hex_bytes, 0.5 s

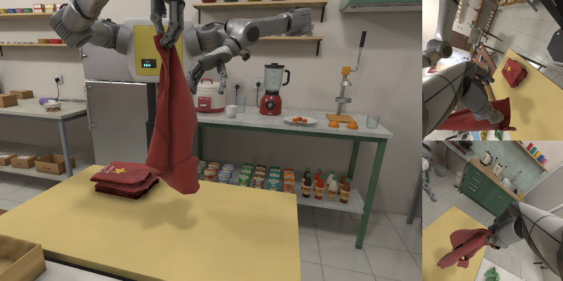R -104 -30 667, 0 100 0, 96 0 -27, 0, tips 17 42 135, 26 53 135, 8 54 136, -11 51 132. L -10 110 889, -13 87 -47, 96 -1 -28, 80, tips 11 -3 134, 25 -99 136, 6 -100 136, -12 -100 131. Base. Camera 472, 1 31 95, 100 -2 0

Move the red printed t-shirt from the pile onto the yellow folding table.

805802802800800800FFF8008008008008008008008008008008008007607CA9EF76453374C349800800800800800800800800800800800800800800800
